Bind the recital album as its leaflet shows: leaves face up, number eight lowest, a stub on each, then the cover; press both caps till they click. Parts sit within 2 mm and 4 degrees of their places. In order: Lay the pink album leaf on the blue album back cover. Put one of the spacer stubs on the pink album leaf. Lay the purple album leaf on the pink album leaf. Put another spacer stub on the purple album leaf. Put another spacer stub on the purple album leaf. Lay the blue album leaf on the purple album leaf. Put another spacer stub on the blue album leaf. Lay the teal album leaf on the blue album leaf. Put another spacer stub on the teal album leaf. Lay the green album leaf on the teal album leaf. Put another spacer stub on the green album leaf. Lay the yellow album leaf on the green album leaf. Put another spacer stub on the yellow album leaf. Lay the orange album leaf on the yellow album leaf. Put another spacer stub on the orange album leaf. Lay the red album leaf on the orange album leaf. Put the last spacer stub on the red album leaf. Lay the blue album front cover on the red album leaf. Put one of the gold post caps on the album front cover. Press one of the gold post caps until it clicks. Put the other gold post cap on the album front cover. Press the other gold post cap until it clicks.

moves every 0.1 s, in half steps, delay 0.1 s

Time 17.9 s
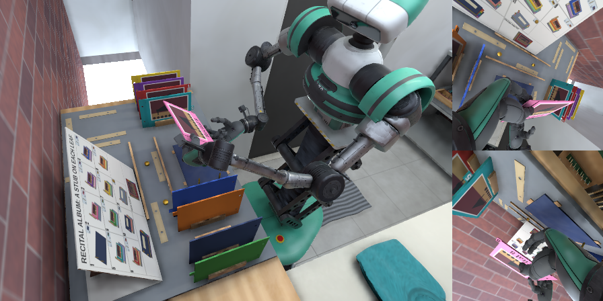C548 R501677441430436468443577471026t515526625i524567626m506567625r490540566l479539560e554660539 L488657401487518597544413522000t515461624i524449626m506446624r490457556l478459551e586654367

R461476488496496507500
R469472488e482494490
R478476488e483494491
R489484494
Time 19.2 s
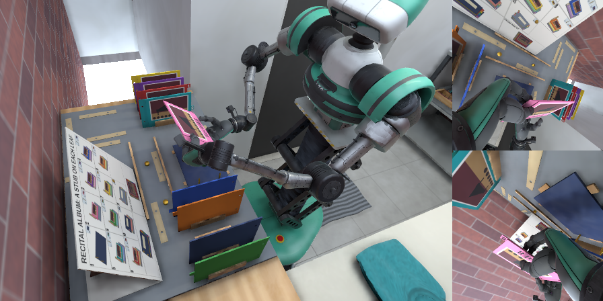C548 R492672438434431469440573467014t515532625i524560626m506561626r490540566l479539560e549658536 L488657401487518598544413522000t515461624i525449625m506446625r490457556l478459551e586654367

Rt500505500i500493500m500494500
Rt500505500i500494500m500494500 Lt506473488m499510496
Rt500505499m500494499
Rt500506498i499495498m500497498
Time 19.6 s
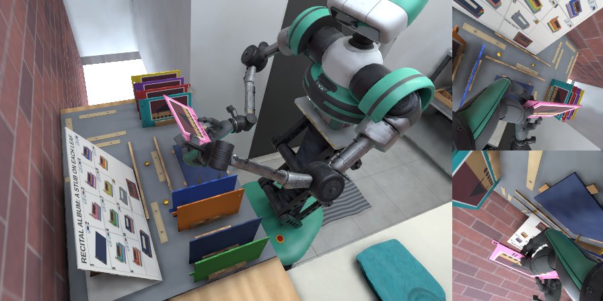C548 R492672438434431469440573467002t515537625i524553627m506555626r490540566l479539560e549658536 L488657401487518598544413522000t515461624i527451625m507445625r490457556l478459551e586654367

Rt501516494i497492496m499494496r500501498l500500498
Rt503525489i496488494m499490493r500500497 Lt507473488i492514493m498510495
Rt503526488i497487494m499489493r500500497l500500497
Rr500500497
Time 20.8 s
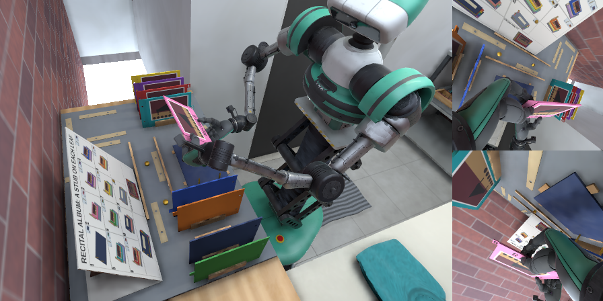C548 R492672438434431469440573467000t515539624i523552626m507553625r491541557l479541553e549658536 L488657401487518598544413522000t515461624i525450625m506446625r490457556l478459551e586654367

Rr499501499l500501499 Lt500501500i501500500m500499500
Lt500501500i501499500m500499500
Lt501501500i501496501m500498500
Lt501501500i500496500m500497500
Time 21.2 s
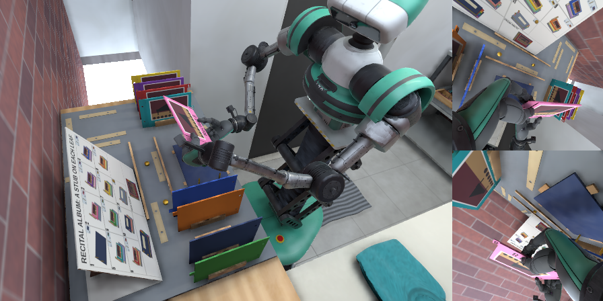C548 R492672438434432469440573467000t515539624i522552626m507553625r490542556l478542551e549658536 L488657401487518598544413522002t514464625i526449626m507444626r490457556l478459551e586654367

Lt501505500i501491501m500494500r500501501l500501501
Lt500507500i500490500m500493500r500501502l501502503
Lt500505500i499493499m500495500r500502506l501502505
Lt500502500i498497499m500498500r500501504
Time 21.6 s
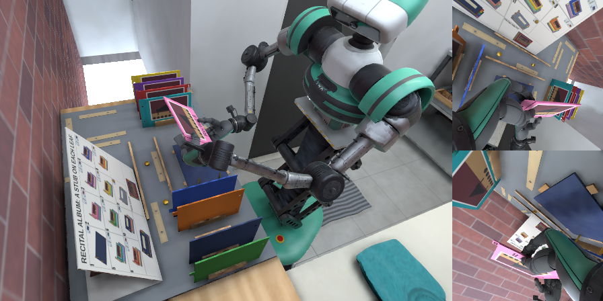C548 R492672438434431469440573467000t515539624i522552626m507553625r490542556l478542551e549658536 L488657401487518598544413522014t515468625i526440626m507438626r490458557l478460552e586654367

Lr500503504
Lr500502503l500500502
L502498496r500501503
L503494475l500500502
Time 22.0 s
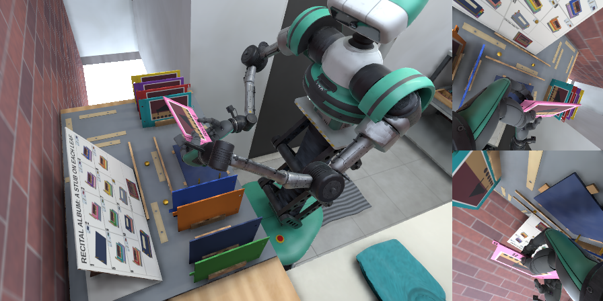C548 R492672438434431469440573467000t515539624i522552626m507553625r490542556l478542551e549658536 L488657401487518598544413522018t515470625i524437625m507436626r490461563l479461557e586654367

L507488449r500500502
L512480428499502499500r500499502l500500502
R503498500 L524474424496500496500
R507500499501502499500 L556466460490496487500
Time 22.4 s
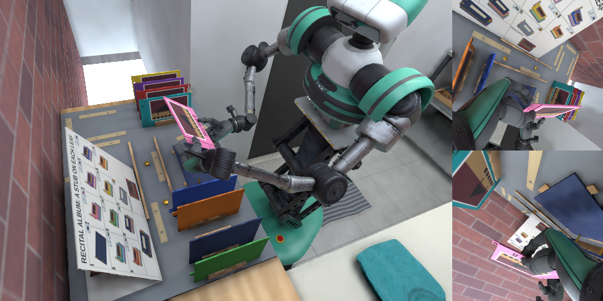C548 R492672438434431469440573467000t515539624i522552626m507553625r490542556l478542551e549658536 L490655391487518598543413522018t515470625i524437625m507436626r490460565l478461559e586652363

R514504497504506496500 L588464508482492476500
R536514488512516489500 L594488546475488468500e550504457
R554526479522524479500 L588520568471488464500e548482443
R557528476529526467500 L573552577465488464500e526478461
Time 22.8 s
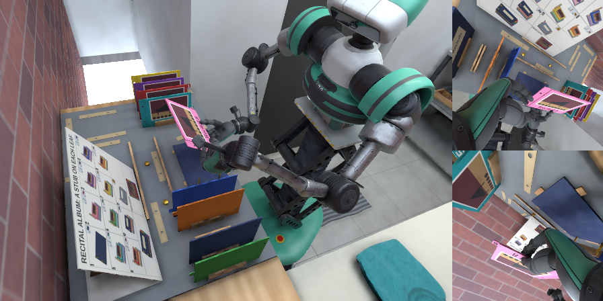C548 R496674437430436469441577474000t515539624i522552626m507553625r490542556l478542551e550661534 L505650390485532593528411535018t515470625i524437625m507436626r490460566l478461560e594652355

R549524481532520455500 L555568578461486465500e498474480
R533520496529508447500 L535576577455486468500e470464492
R521518513524496447500 L521580568452488473500e450460509
R511516520514490459500 L509566550462494481500e456478520
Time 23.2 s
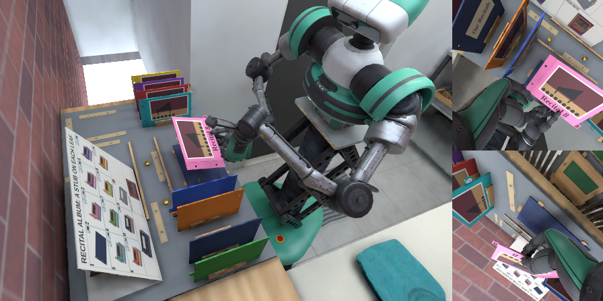C548 R505682434411468469466594501000t515539624i522552626m507553625r490542556l478542551e554667527 L518665406488561578500421562018t515470625i524437625m507436626r490460566l478461560e594645349

R504516518506490472500t505525489i498488495m498488494r500501500 L502548526476496490500e471496522
R501510510 L500526508489498494500
hold
R501496499500500500500
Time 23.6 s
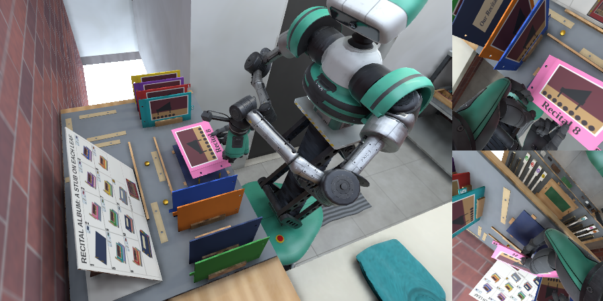C548 R507686437408491461488599506000t515539624i523552626m507553625r490542556l478542551e553664532 L519677413492577564490436576018t515470625i524437625m507436626r490460566l478461560e587642353

R500496500
hold
hold
hold
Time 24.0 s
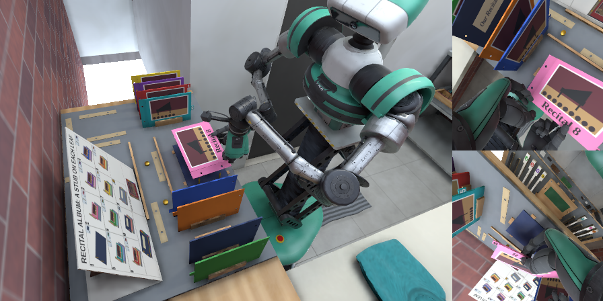C548 R507686437408491461488599507000t515539624i523552626m507553625r490542556l478542551e553664533 L519677412492577564490436576018t515470625i524437625m507436626r490460566l478461560e587642353

hold
R506508497499506499500 L501518501t500496500i500503500m500503500
R509520495499512499500 L501536501t500495499i499502500m500502499
R510522493499512499500 L501540501t501487496i499506498m499506497r500500498l501500498
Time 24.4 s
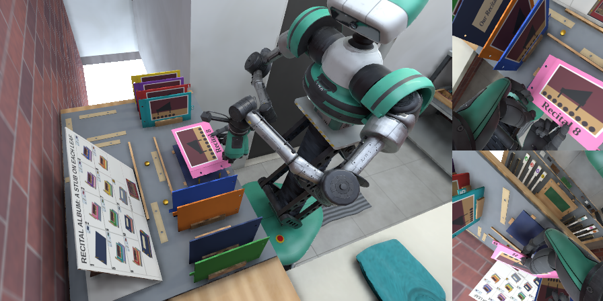C548 R507687437407492463488599506000t515539624i523552626m507553625r490542556l478542551e554665532 L519679412492577564490436576017t515469625i524437625m507437626r490460566l478461560e587643353

R510518496499510499500 L500534500t500497499i500502499m500502499r500500499l501500500
R507510499 L500520500t501492498i499504499m500504499r500500498l501500499
Lt501487495i499507498m500507498r500500497l500500497
L501498501t502482492i498509497m499509496l500500497
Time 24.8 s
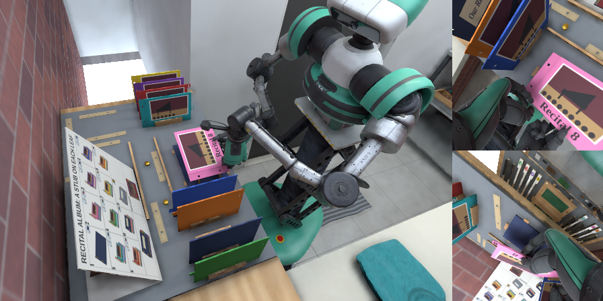C548 R509692436405492470490599507000t515539624i523552626m507553625r490542556l478542551e556668528 L519687413492576564490436576001t516459622i523443624m506443624r490460564l479461559e589646353

Lt499510503i501496501m500496502r500500502l500500502
Li501496502r500500502l500500502
Lr500500502l500500502
Lr500500501l500500501
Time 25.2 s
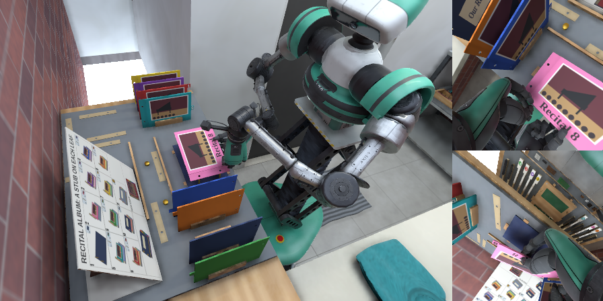C548 R509692436405492470490599506000t515539624i523552626m507553625r490542556l478542551e556668528 L519687413492577564490436576004t515461623i523442625m506442624r490460565l479461559e589646354

hold
R500498500 L500500500
R501504499 L500512500
R503510497 L501526499
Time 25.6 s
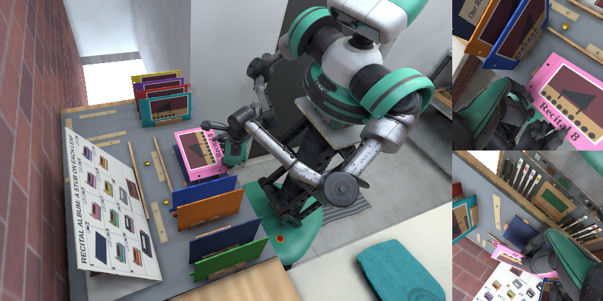C548 R509692436405492470490599506000t515539624i523552626m507553625r490542556l478542551e556668528 L519687413492577564490436576010t515465624i524441626m506440625r490460566l479461559e589646353

R501512499499502499500 L501532499
R500510500 L501530499
R500506500500500500500t505525489i498489495m498488493 L500518500
hold
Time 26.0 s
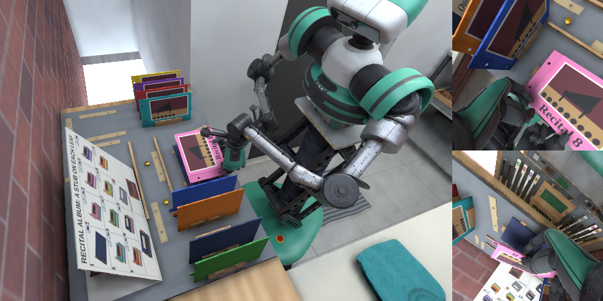C548 R509695436405493471491599506000t515539624i523552626m507553625r490542556l478542551e557669527 L519694413492576564490436576010t515465624i524441626m506440625r490460566l479461559e591648354

hold
hold
hold
Rt502513495i499494498m499494497 L500504500
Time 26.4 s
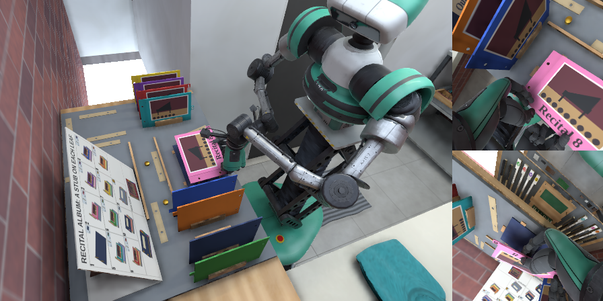C548 R509695436405493470490599506000t515539624i523552626m507553625r490542556l478542551e557669527 L519694413492577564490436576010t515465624i524441626m506440625r490460566l479461559e591648354

Rt499500500i500499500m500499500 L501510501
R500500503502498490500t500499500i500501500m500501500 L501510501
R497506506505494479500t500499500i500502500m500501500 L500508500
R491512508509492466500t501499499i500503499m500502499
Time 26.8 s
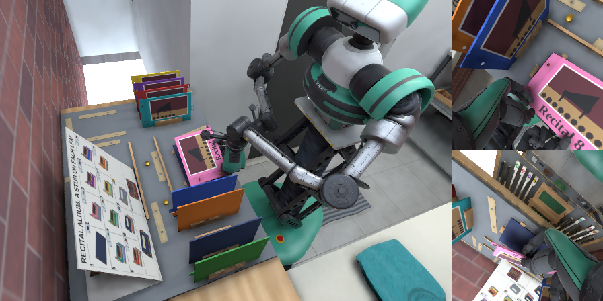C548 R509696436405498469496600507003t514537625i523553626m508555625r490542556l478542551e556668527 L519696413492577564490436576010t515465624i524441625m506440625r490460566l479461559e591649354

R490516513511490456500t501498500i500503500m500502500
R490514521512492452500t500496500i500507500m500505500r500500503l500498502
R492510530514496456500t500497500i500506500m499504500r500499504l500499503
R495506538512498466500i500505499r500497504l501498505 L500496500
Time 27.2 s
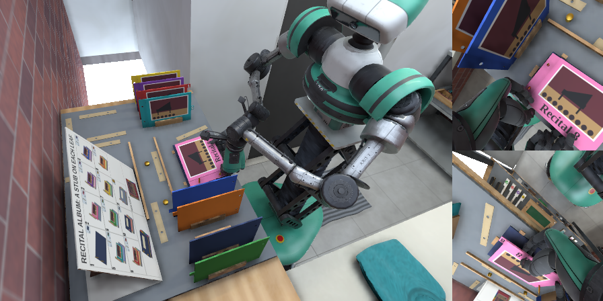C548 R507701439411530465526595516010t515534624i524559626m508559625r490542558l478541553e552665530 L519697413492577564490436576010t515465624i524441626m506440625r490460566l479461559e591649355

R498502547509498475500r500499505 L500490500
R500500558507500485500i500499500r500499505l500500503 L499466499
R503498561503500492500r500500504l500500502 L496440493
R511490558i500498500l500500502 L488420479e486468488
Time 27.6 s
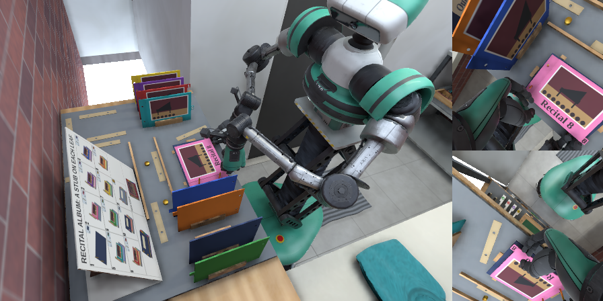C548 R507702450418546466541589522013t515533624i524562625m507561625r490540564l478540557e551659537 L519692412492577564490436576010t515465624i524441626m506440625r490460566l479461559e591648354

R521476554 L478412468e482460487
R525448543r500500501 L478426468e485466490
R522428532 L485450478e490472490
R515432522 L492474489
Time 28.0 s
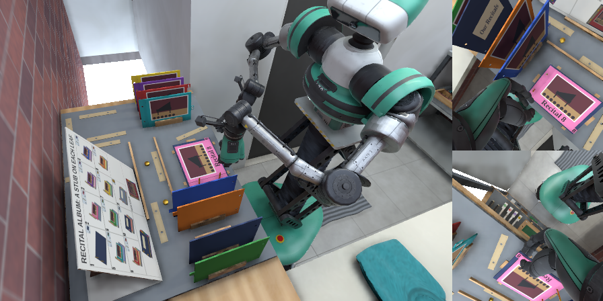C548 R512695461419547466541588522013t515533624i524561625m507561625r490540566l478540559e553650549 L515676406492577564490436576010t515465624i524441626m506440625r490460566l479461559e587641352

R510450516
R504472507 L500498500
R501488501
hold
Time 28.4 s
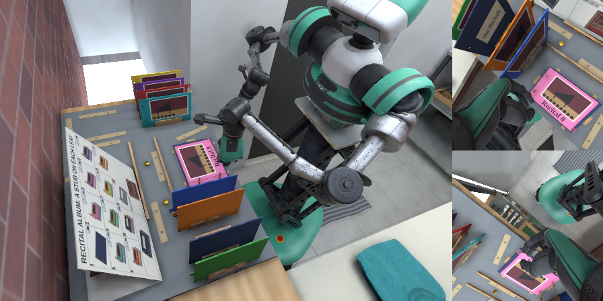C548 R514686464419547466541588522013t515533624i524561625m507561625r490540566l478540559e552644553 L514674405492577564490436576010t515465624i524441626m506440625r490460566l479461559e586638351

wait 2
Rt500499501i500502501m500499500
Rt499489502i499513503m499494496
Rt499474503i498529503m498482476
Rt500463499i496535499m499485461
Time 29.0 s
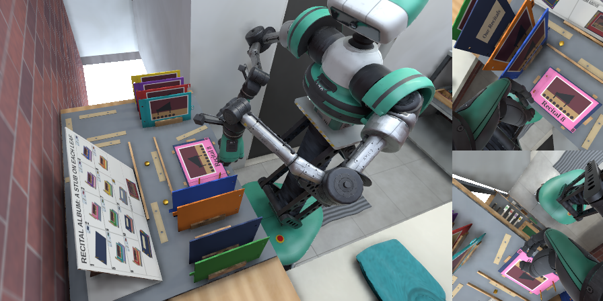C548 R514686464418547466541588522022t514526626i523570628m506556621r490540566l478540559e552645553 L514674405492577564490436576010t515465624i524441626m506440625r490460566l479461559e586638351

Rt501467496i493529495m500494461
Rm501500478
Ri496509497m501499491
Rm501500496
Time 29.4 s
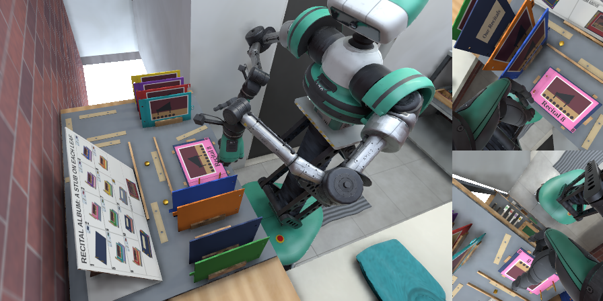C548 R514686464418547466541588522069t515489623i516602625m506544578r490540566l478540559e552645553 L514674405492577564490436576010t515465624i524441626m506440625r490460566l479461559e586638351

hold
hold
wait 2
R482500484510502504500 L523498503499502499500e510494487
R461502468515504505500 L545500509499504496500e519488476
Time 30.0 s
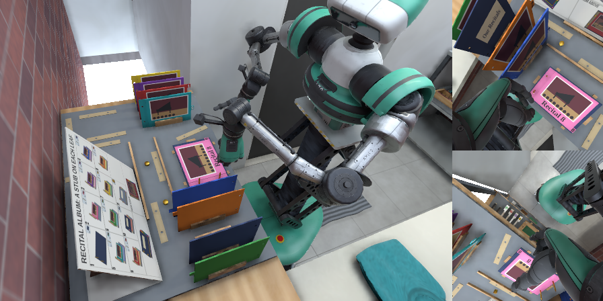C548 R514686464418547466541588522072t515488623i515606624m507544575r490540566l478540559e552645553 L514674405492577564490436576010t515465624i524441626m506440625r490460566l479461559e586638351

R441496459509504495500 L566502517501504499500e535498470
R427492462497504489500 L577504526504504504500
R434492480490500496500 L564498530501500504500
R453496498489494505500 L540492528499494499500
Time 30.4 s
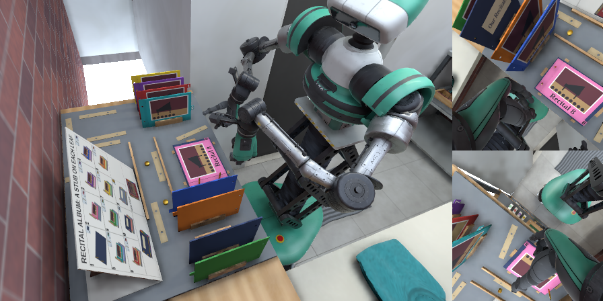C548 R502686456419551471544586526072t515488623i515606624m507544575r490540566l478540559e545652540 L527675409493576564493435576010t515465624i524441626m506440625r490460566l479461559e593637345

R476500507 L518494519
hold
hold
hold
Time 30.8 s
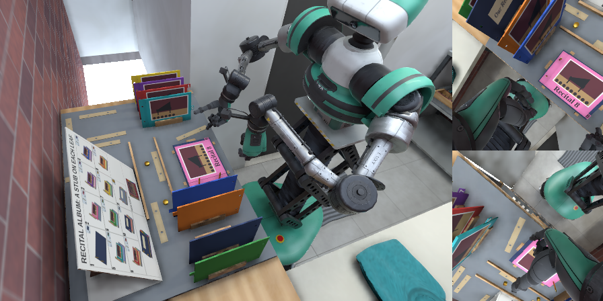C548 R495686456418547467542588523072t515488623i515606624m507544575r490540566l478540559e545650542 L532674413492577564490436576010t515465624i524441626m506440625r490460566l479461559e594639345

L501496499
hold
Re514518497
Re531542487
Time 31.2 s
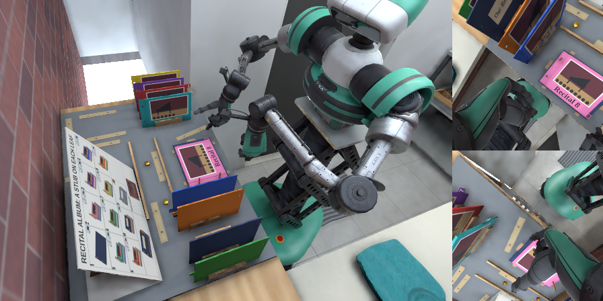C548 R495686456418547467542588523072t515488623i515606624m507544575r490540566l478540559e545650542 L533674413492577564490436576010t515465624i524441626m506440625r490460566l479461559e594639345

R499496499e543558478
R500496497499500501500e549560470
Re553560466
Re555556459
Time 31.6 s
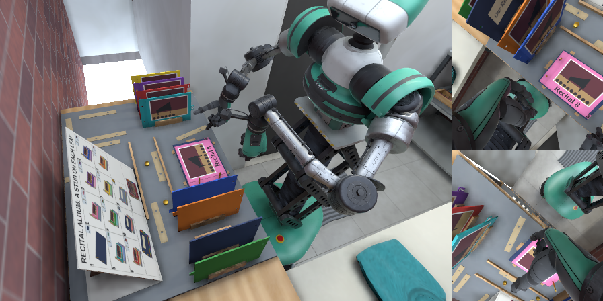C548 R495686456419547466542588522072t515488623i515606624m507544575r490540566l478540559e553661537 L533674413492577564490436576010t515465624i524441626m506440625r490460566l479461559e594639345

Re556552452
Re556548449
Re539532463
hold
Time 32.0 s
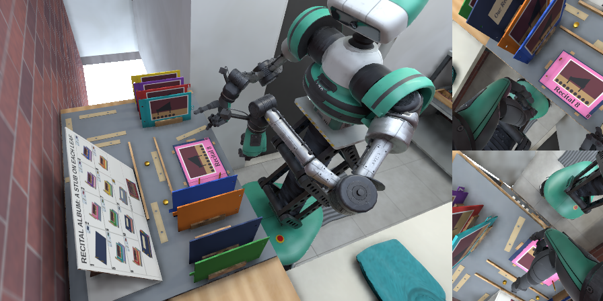C548 R495686456419547466542588522072t515488623i515606624m507544575r490540566l478540559e565672528 L533674413492577564490436576010t515465624i524441626m506440625r490460566l479461559e594639345

hold
hold
B500499503
B499496510
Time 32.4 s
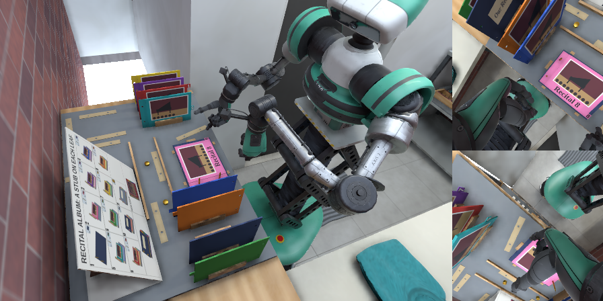C548 R495686456418547466541588522072t515488623i515606624m507544575r490540566l478540559e567674526 L533674413492577564490436576010t515465624i524441626m506440625r490460566l479461559e594639345

B498492520
B497487531
B496483541
B495479550
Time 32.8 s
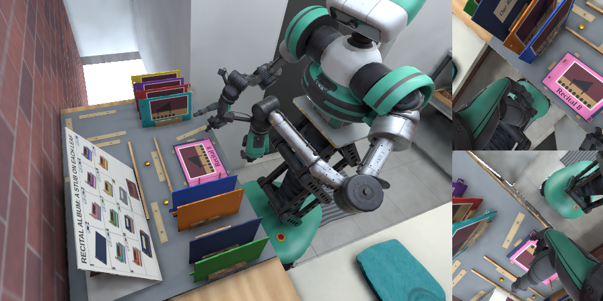C548 R495686452420547462540588525072t515488623i515606624m507544575r490540566l478540559e562674526 L535674411488576563486435575010t515465624i524441626m506440625r490460566l479461559e600639347

B494476559
B494473566
B494470571
B493468575
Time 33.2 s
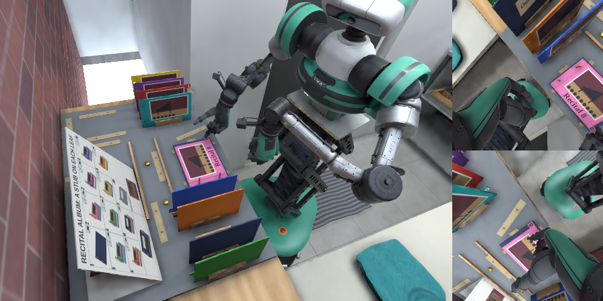C548 R495686441428547448535588531072t515488623i515606624m507544575r490540566l478540559e548674526 L541674408478576560473436572010t515465624i524441626m506440625r490460566l479461559e616639356

B493468578
B494467579
B493467579
B493468576
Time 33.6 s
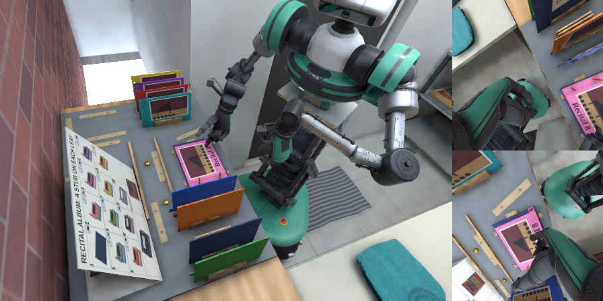C548 R497686428442547433527588539072t515488623i515606624m507544575r490540566l478540559e529674522 L550674406464577553457436563010t515465624i524441626m506440625r490460566l479461559e635639373

B494470572
B494472567
B494475561
B495478553
